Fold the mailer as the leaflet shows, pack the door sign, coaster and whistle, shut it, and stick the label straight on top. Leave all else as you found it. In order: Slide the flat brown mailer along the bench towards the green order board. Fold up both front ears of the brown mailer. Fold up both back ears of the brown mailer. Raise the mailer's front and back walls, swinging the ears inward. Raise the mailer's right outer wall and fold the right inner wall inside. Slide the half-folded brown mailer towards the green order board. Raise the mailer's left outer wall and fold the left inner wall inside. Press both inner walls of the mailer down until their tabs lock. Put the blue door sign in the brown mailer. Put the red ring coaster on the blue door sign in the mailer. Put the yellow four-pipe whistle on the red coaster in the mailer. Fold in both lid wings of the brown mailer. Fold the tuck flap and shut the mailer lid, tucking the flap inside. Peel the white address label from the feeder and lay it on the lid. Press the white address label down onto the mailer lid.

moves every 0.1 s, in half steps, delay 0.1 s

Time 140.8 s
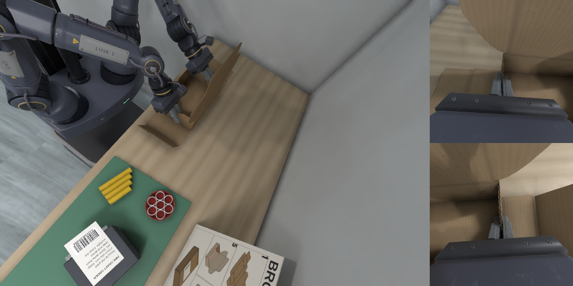C562 R507665348544587477453500412006e409587351 L539661393569561461451499413002e455588469

R486424512526494505529
R480418506531494507500
R476432497533494509507
R469458474533494509500
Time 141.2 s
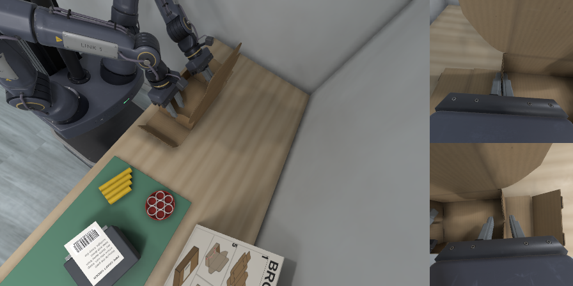C562 R504650350541591495455515412038e402587343 L539661393569561462452500413002e455588469

R463484449531494507503
R458498436531494507500
R455500434531492507503
R457502435531494507500
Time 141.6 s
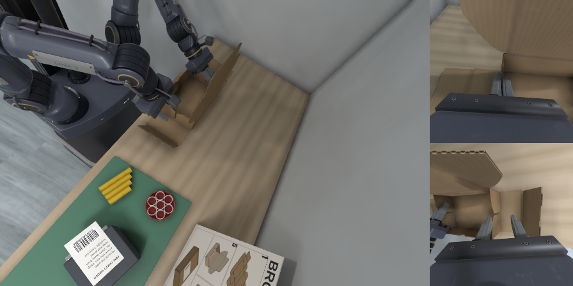C562 R497646340536592516458532415041e398587336 L539661393569561462452500413002e455588469

R455502434533494509500
R457504435534494507500
R461510442531494507500
R478518471520496505500
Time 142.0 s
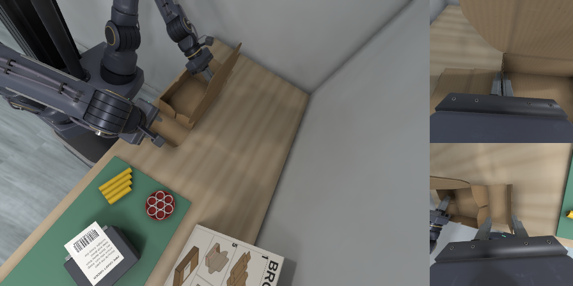C562 R487647326530586541460550423044e396590329 L539661393569561462452500413002e455588469

R496528499509498503497
R509540519
R515550528
R518556536
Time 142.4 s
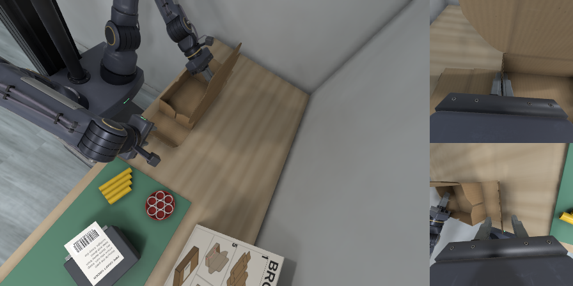C562 R485653323527583549460556428044e399592325 L539661393569561462452500413002e455588469

R517552535500500500497
R511532521
R503510508500500500497
hold
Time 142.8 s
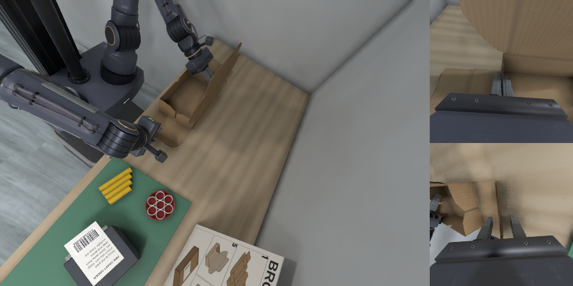C562 R489663330527583549460556428038e402592325 L539661393569561462452500413002e455588469

R499500501500500500497
R500500500
R500500500500500500497
hold
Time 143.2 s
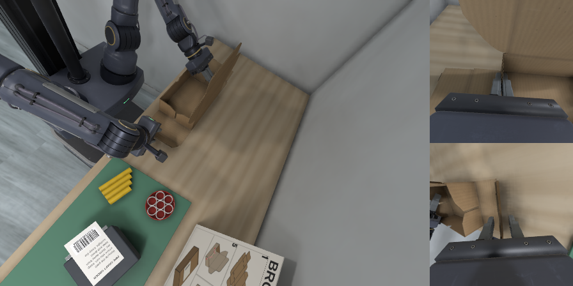C562 R489664330527583549460556428032e402592325 L539661393569561462452500413002e455588469

R499498501500500500497
hold
R500498500499500499497
hold
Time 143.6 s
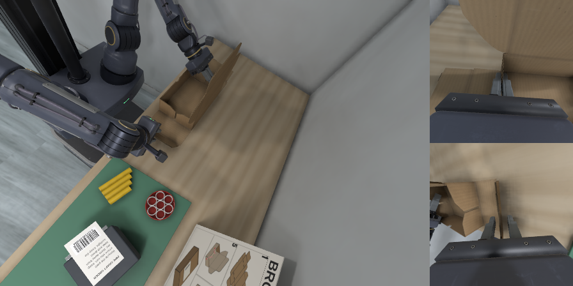C562 R489663330527583550460557428026e402592325 L539661393569561462452500413002e455588469

R500500503500500500497
hold
R499500501500500500497
hold
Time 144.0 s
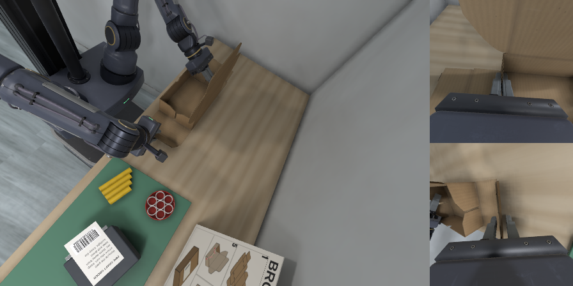C562 R489663330528583549460556428020e402592325 L539661393569561462452500413002e455588469

R500500500500500500497
hold
R500498500499500501497
R499498501
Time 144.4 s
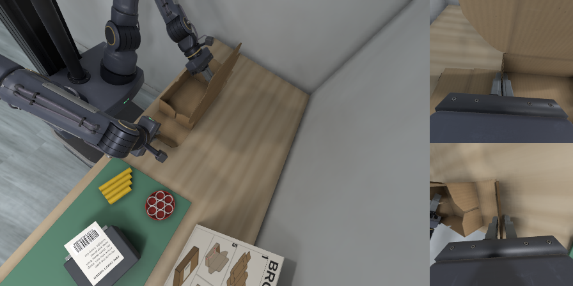C562 R489664330528583549460556428014e402592325 L539661393569561462452500412002e455588469

R500500503500500500497
hold
R500500500500500500497
hold
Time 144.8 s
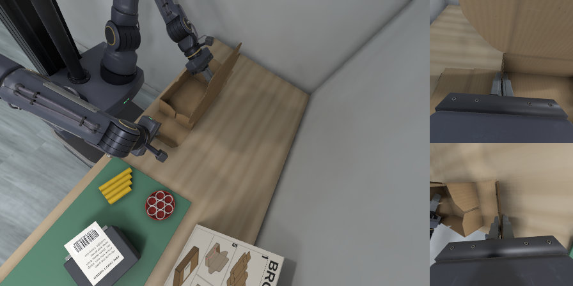C562 R489663330527583549460556428006e402592325 L539661393569561462452500412002e455588469

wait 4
R500500500
hold
hold
R500492503494500503500
R500480503489500506500
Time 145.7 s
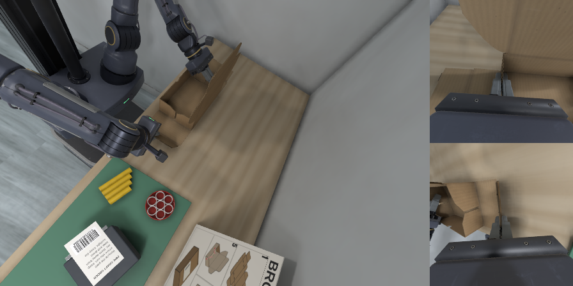C562 R489663330527584548459555427002e402592326 L539661393569561462452500412002e455588469

R502470507483500509500
R505468510479500511500
R506464514476500511500
R508462518476500511500
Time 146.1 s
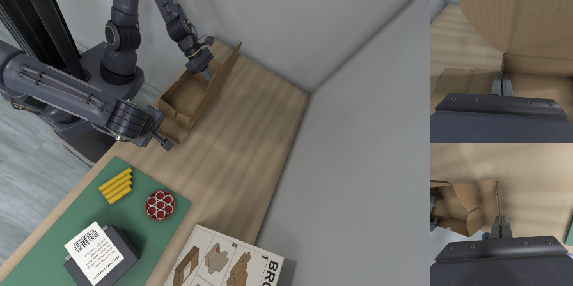C562 R490657331520591537455542421002e403591329 L539661393569561461452499413002e455588469

R512460525475500512500
R515462528475500512500
R517466532475498512500
R518468536475498512500
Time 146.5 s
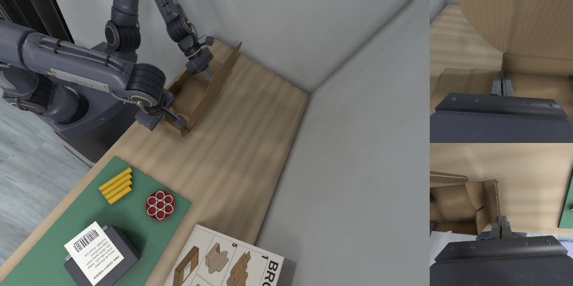C562 R492649336510598518452520415002e408590335 L539661393569561461452499413002e455588469

R520474537476500511500
R520480537476500511500
R520484540476498511500
R520488540479498511500
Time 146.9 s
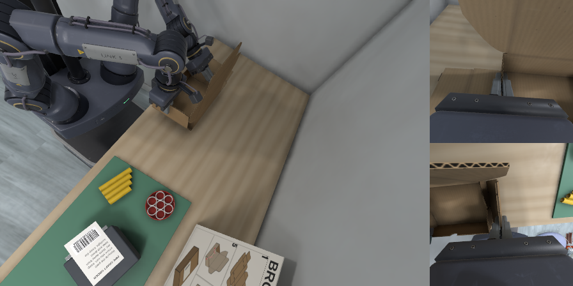C562 R497644345497600496451495413002e421592346 L539661393569561462452500412002e455588469

R518492536482498508500
R514496529485498508538
R508496518
R500492503
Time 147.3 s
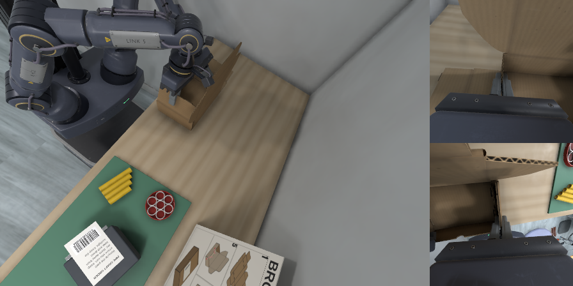C562 R500642350491598485452482414002e428595353 L539661393569561462452500412002e455588469

R483482474512500492500
R470474445521500487528
R462476426525500485500
R463484425524498486497
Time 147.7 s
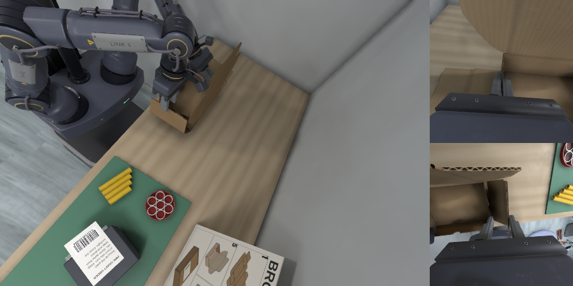C562 R496638342497600495451494413037e422593348 L539662393569561462452500412002e455588469

R466494422522498488500
R469504422521500489497
R470512420519500491500
R475520427518500489497
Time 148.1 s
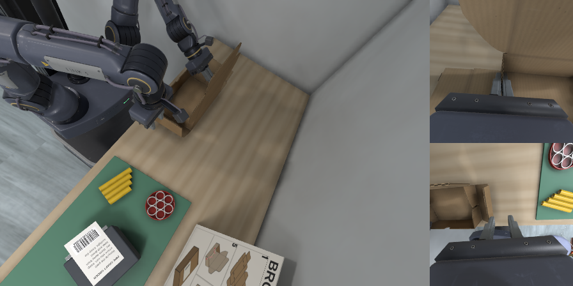C562 R489638325506599512452513413029e410591336 L539662393569561462452500412002e455588469

R487546444519500488500
R497570465521500489497
R505586488519500491500
R512588505517500491497
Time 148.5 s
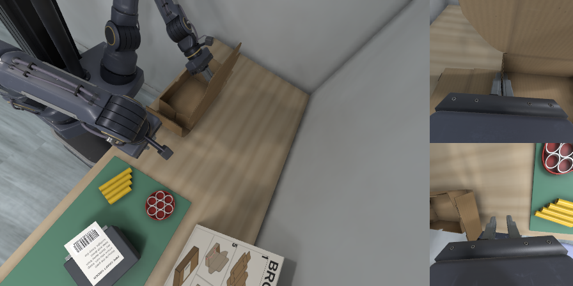C562 R486649314514595526454530417023e406592328 L539662393569561462452500412002e455588469

R515580519515500490500
R514566524514502491497
R506538517
R502512507504500498497
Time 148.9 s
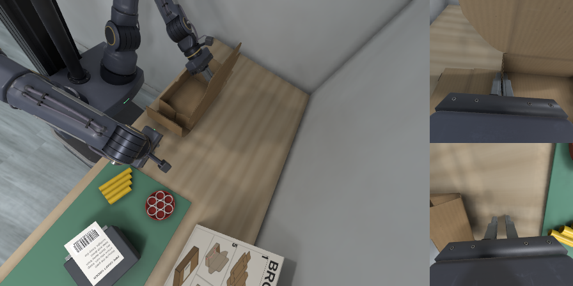C562 R489666318520591537456542421017e406594324 L539662393569561462452500412002e455588469

hold
R500498500500500500497
hold
hold
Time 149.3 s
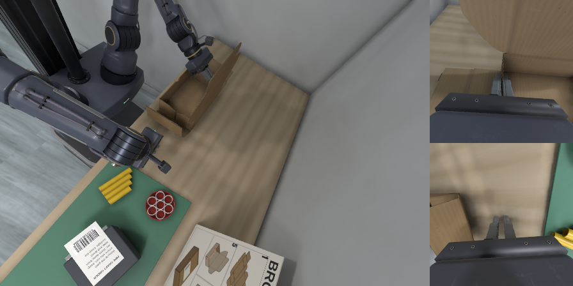C562 R489666318521590538456543421011e407594324 L539662393569561462452500412002e455588469

R512494525507500496514
R524490547517500491531
R529490554521500489500
R527488550518500489539
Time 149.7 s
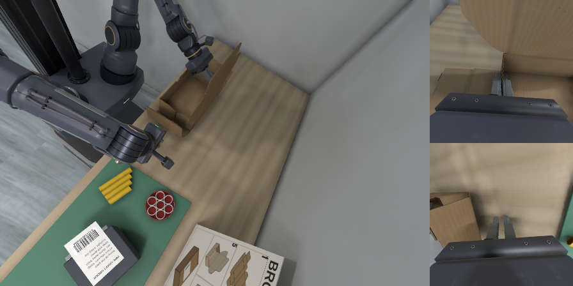C562 R494665326525585546458553426016e407595323 L539662393569561462452500412002e455588469

R524474547510500493500
R523462546
R529456551
R533456561
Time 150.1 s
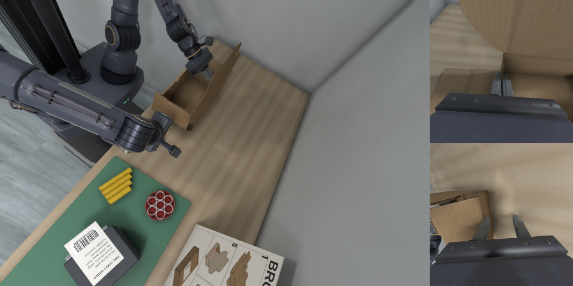C562 R498659334528582550460557428050e408594325 L539662393569561462452500412002e455588469

R538452571
R540452575
R532476565499498501500e528500532
R521512560493496504500
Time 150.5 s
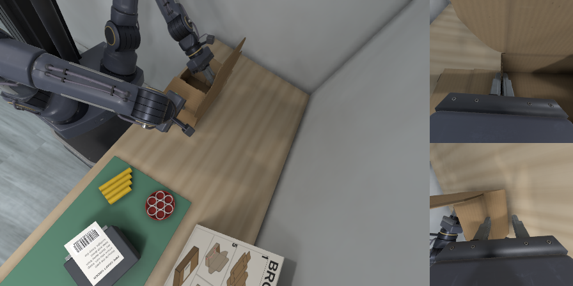C562 R506649345529583548459556428047e412594329 L540661395569561461453497412004e455589470

R516534548480496498500
R511540532468498490497
R499530501464502489500
R496528496463504490495
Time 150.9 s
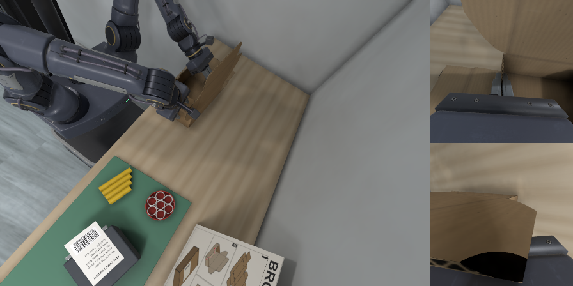C562 R508655353531589534461544419050e414592336 L539661394570561462452500412002e455589469

R496530496461506491500
R496528493461508491500
R496524493461510491500
R498522493461510491500
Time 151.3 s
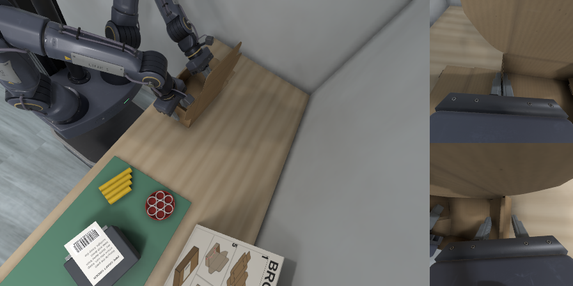C562 R508660352539592507459524412045e409589343 L539661394570561462452500412002e455589469

R500518494461512491500
R498514493464512491462
R494508486476510494500
R489502479489506498500
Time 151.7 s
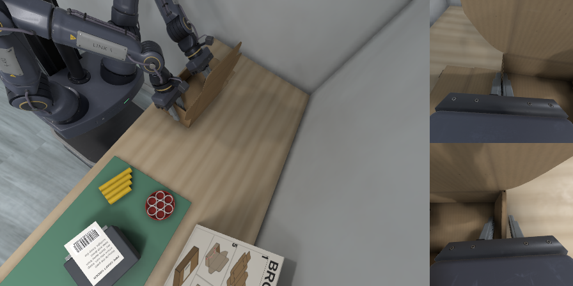C562 R508663351544587480453503412024e408587353 L539661394570561462452500412002e455589469

R491500483
hold
hold
hold
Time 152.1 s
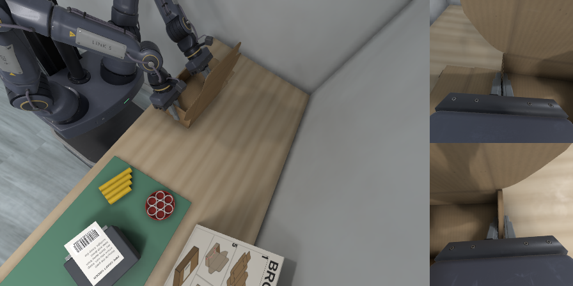C562 R507664350544586475451501413010e408587355 L539661393569561462452500412002e455589469

hold
R497498492
hold
hold
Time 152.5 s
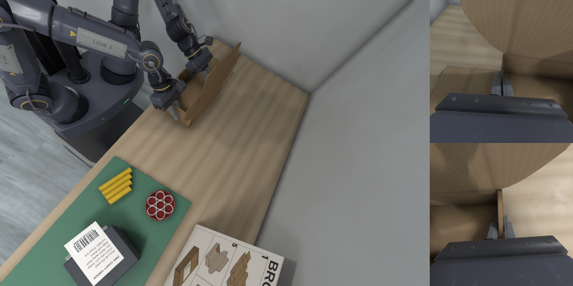C562 R507664350544586475450500413010e408587356 L539661393569561462452500412002e455589469

hold
hold
hold
R496498493
